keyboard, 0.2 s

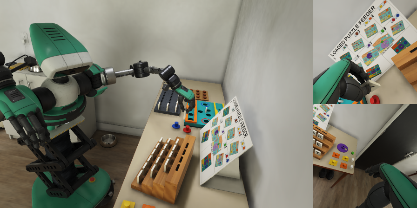R -327 388 492, 0 100 0, 86 0 -51, 96, tips 15 -12 123, 21 106 124, 4 106 125, -13 107 122, -28 104 102. L 191 553 951, 10 99 7, -96 7 28, 3, tips 15 -37 124, 24 -55 126, 6 -56 125, -10 -42 56, -22 -41 51. Base. Camera 755, 3 48 87, 100 -7 0

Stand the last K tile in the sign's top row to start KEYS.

L> a1 r4 s49 e1 x3
